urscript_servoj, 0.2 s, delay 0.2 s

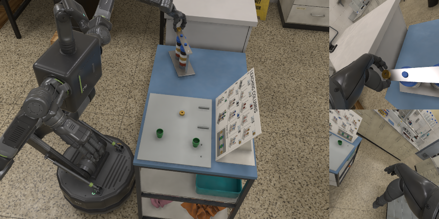R joints 121 89 -61 119 -81 107 -148, 301 -399 427, 0 0 -100, 100 0 0, 96, tips 15 -12 123, 21 106 124, 4 106 125, -13 107 122, -28 104 102. L joints 43 113 -56 97 73 -53 63, 313 697 197, 0 0 -100, -50 -87 0, 34, tips 15 -22 124, 24 -71 125, 6 -71 125, -10 -40 66, -21 -39 59. Torso joints 258. Base. Camera 708 -855 1283, -18 63 -76, 95 32 3
servoj([2.1112, 1.5448, -1.0621, 2.0806, -1.4088, 1.8666, -2.5846]) # right
rq_move(0) # right
set_thumb([0.015, -0.012, 0.123]) # right
set_index([0.021, 0.106, 0.124]) # right
set_middle([0.004, 0.106, 0.125]) # right
set_ring([-0.013, 0.107, 0.122]) # right
set_little([-0.028, 0.104, 0.102]) # right
servoj([0.7448, 1.9691, -0.9704, 1.6866, 1.2685, -0.9174, 1.1044]) # left
rq_move(165) # left
set_thumb([0.015, -0.022, 0.124]) # left
set_index([0.024, -0.071, 0.125]) # left
set_middle([0.006, -0.071, 0.125]) # left
set_ring([-0.010, -0.040, 0.066]) # left
set_little([-0.021, -0.039, 0.059]) # left
set_torso([0.258])
set_base([0.000, 0.000, 0.0000])

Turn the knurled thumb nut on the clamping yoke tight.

servoj([2.1119, 1.5452, -1.0616, 2.0812, -1.4080, 1.8670, -2.5842]) # right
servoj([0.6349, 1.7161, -0.6489, 1.5788, 1.0593, -1.5971, 1.7350]) # left
set_thumb([0.015, -0.023, 0.124]) # left
set_index([0.024, -0.070, 0.125]) # left
set_ring([-0.010, -0.041, 0.065]) # left
set_base([0.000, 0.000, -0.0002])
